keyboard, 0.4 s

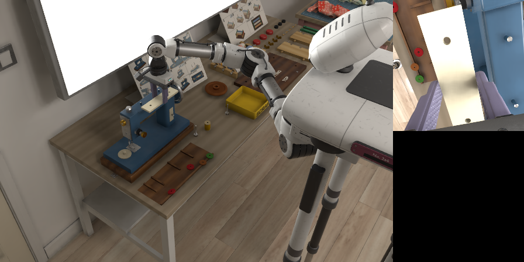R -140 964 1280, 0 100 -1, -79 1 61, 44. Base. Camera 1266, 0 66 75, 100 0 0

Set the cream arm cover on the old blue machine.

> a61 r18 w55 x6
